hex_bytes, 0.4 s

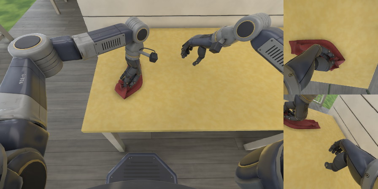R 214 409 441, -5 100 5, -65 -7 76, 43, tips 15 18 125, 21 76 125, 4 76 126, -12 77 121, -28 78 109. L -76 477 348, -59 62 -52, -46 -79 -41, 0, tips 19 -46 122, 28 -58 127, 4 -54 125, -13 -50 122, -27 -52 109. Base. Head 0 58. Camera 1312, 0 85 53, 100 0 0

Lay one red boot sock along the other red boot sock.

8008008008008008008B18008008008008008008008008008008008008008008007FF8077E2800800800D1F7CB99988C8037168427FB75282C8037977FE7FB791800800800800800800
